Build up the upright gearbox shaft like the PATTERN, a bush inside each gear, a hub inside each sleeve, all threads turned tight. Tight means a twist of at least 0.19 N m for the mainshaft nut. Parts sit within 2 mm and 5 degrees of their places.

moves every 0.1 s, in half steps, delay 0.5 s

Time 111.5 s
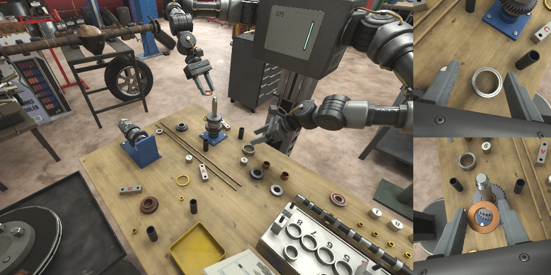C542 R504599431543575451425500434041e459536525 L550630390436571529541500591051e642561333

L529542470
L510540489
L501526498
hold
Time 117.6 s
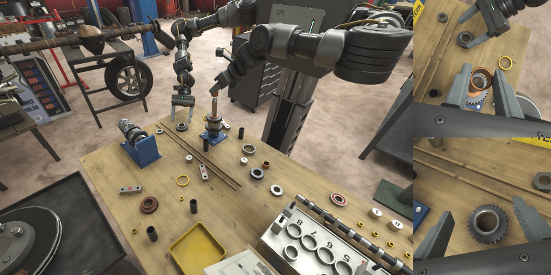C542 R468643438489566425401500515076e466567546 L507593425448575541562500579028e583534350

hold
hold
L501514498
L500526500
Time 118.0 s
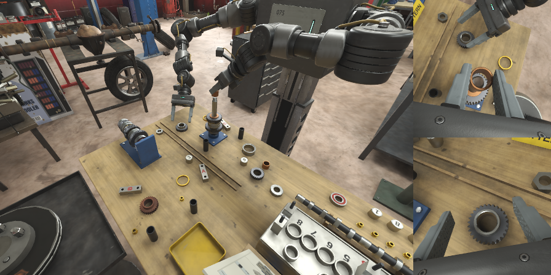C542 R468643438489566426401500515076e466567546 L508593425448575541562500579028e583533350

L500530500
R500504500 L500528500
R500522500 L500534500
R500540500 L500544500e499528502
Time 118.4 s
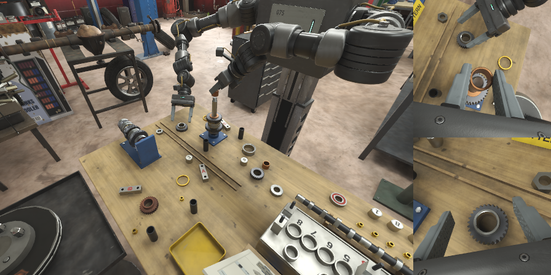C542 R468643438489566425401500515076e466567545 L508593425448575541562500579028e583533350

R500546500 L501570498e501546503
R499542502499500502473 L500586500e499560506
R500526500 L500574500e502558505
R501510503500500500500 L500546500
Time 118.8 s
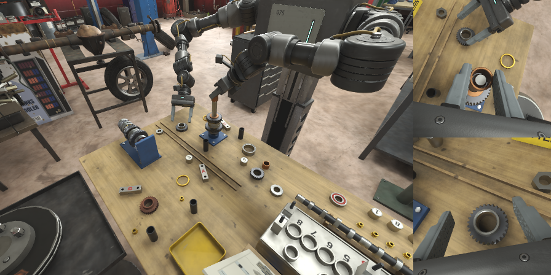C542 R468643438489566426401500515076e466568545 L507599425448575541562500579028e583538349

L500518500
hold
R500498500
hold
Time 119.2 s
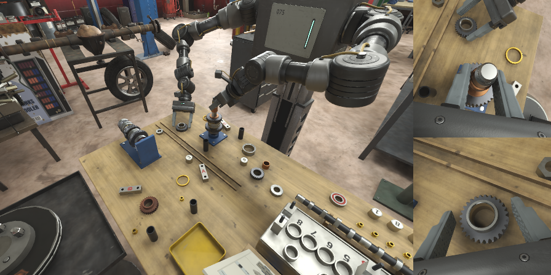C542 R468653438489566425401500514065e468572543 L507615425449576541562500578028e583547350

hold
hold
hold
hold
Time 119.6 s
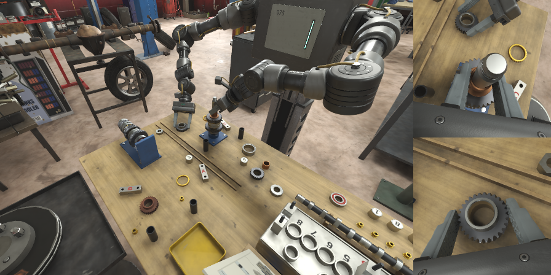C542 R468653438489566425401500514061e468573543 L507619425448575541562500579028e583552350

hold
R500496500
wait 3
R501476503 L500502500500500500513
R502448501500496500500 L503502499
R506414496500488500500 L504500497
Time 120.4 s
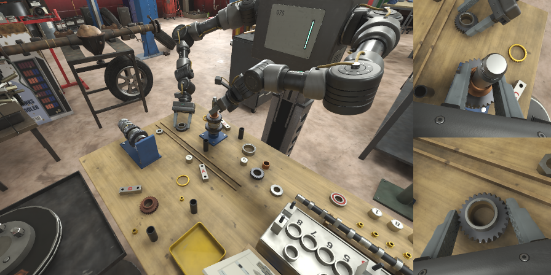C542 R468653438489566425401500514061e468573543 L507619425448575541562500579028e583552350

R514392494500478500500 L507496495501500498530
R522380491500472500500 L522490484500498500500
R530376490500470500500e485426508 L532488469500494500500
R533376488500468500500e487430500 L518494438500484500500
R533378488500468500500e489436495 L495506410500474500500
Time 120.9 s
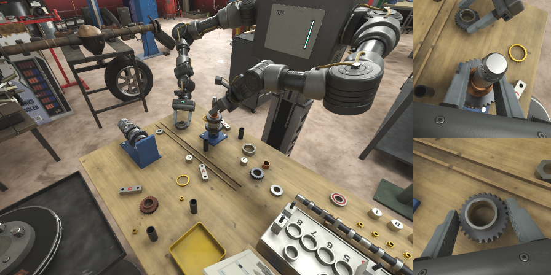C542 R468648438490566425401500514061e467570545 L508619425448575541562500579038e584552350

R537380485500468500500e489436486 L464522394500468500500
R543386482501470498500 L440532393500468500500
R559396476501468498500 L428536391500466500500
R579416469500468500500 L427536393500464500500
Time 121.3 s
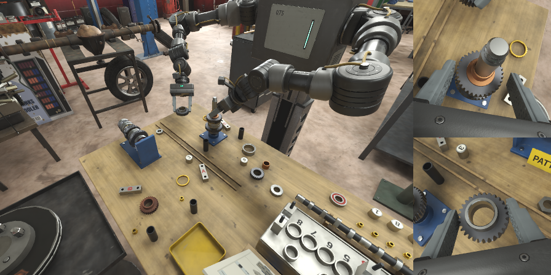C542 R472624437503566425400500496061e464557548 L511617421448575540560500580068e588551347

R598452462500470500500 L429536394498464499500
R610484457500472500500 L429536394497464501500
R599508461500478500500e490504423 L429538394499464502500
R579516469498484499500e494506436 L429538396499466502500
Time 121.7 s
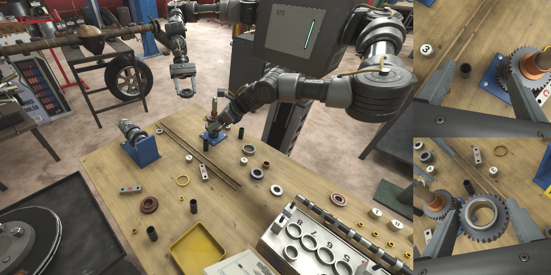C542 R480600434519566427404500474061e462543546 L505621401441575528543500590068e594553344

R547526483 L441540414500472500500
R518532496 L454544436498480499500
R503522504 L474544467497488501500
L489542490
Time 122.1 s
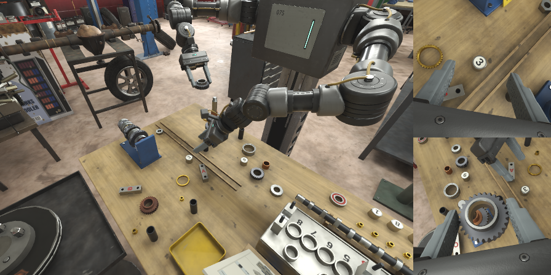C542 R496589428533566433410500456061e459538533 L492628381436576515522500598068e590558347

R500498500500500500500 L500526500
hold
L500498500
hold
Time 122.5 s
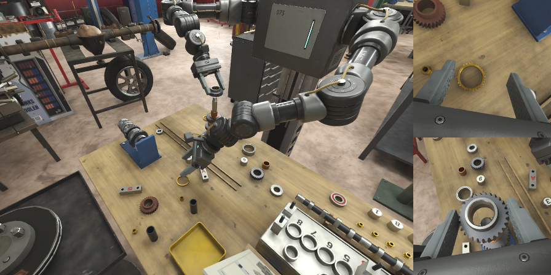C542 R510594422539566436415500447061e459541524 L478638360435576500499499600068e581563355

hold
hold
hold
R502498501
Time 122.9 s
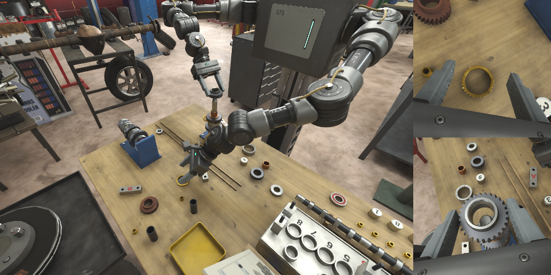C542 R510595422539566436415500447061e459542524 L476643358435576498497500600068e580567358

L499498502
hold
hold
hold
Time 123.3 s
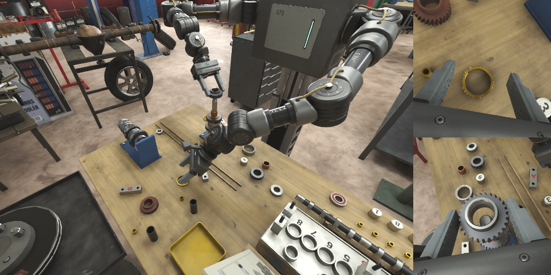C542 R510595422539566436415500447061e459542524 L476643358435576498497500600068e580567358

hold
R500516500
R500540500 L502504501
R500566500 L500524500
